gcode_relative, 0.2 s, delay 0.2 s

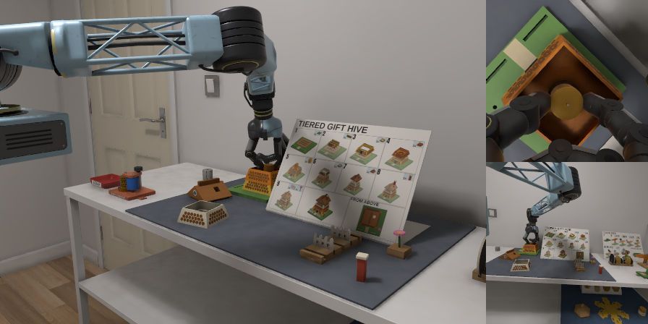R 921 -13 109, 29 12 -95, 61 -79 9, 30, tips 0 -28 175, 30 91 178, 0 25 181, -30 -25 119. Camera -246 -942 443, 73 65 -22, 66 -75 -2

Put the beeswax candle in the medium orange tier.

G91 G1 X0.0 Y-0.2 Z0.0 A0.0 B0.0 C0.0 S31.3
M100 (thumb) 0.0 -19.0 2.7
M100 (middle) 0.0 22.2 3.5
